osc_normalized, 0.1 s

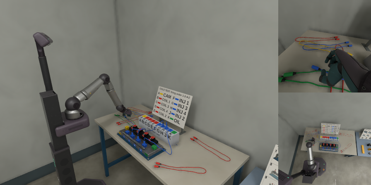R 650 168 40, 8 49 -87, 99 -15 0, 13, tips 17 27 107, 17 67 108, 7 44 74, -10 40 66, -21 39 60. Base. Camera -264 -1324 903, 56 76 -32, 79 -61 -4

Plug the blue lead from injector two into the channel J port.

[0.006, 0.053, -0.035, 0.000, 0.001, 0.013, 0.72, 0.000, 0.000, 0.000, 0.000, 0.000, 0.000, 0.000, 0.000, 0.000, 0.000, 0.000, 0.000, 0.000, 0.000, 0.000, 0.000, 0.000, 0.000]
